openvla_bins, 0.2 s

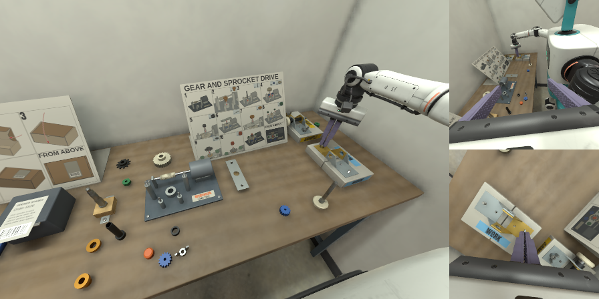R 400 -29 663, 0 73 69, -74 -46 49, 3. L -313 97 64, 76 1 65, 51 60 -61, 128. Base. Head -17 43. Camera 1359, 0 -73 -69

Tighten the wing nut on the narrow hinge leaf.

128 128 128 128 128 128 0 128 128 128 128 128 128 255 128 128 128 128 128
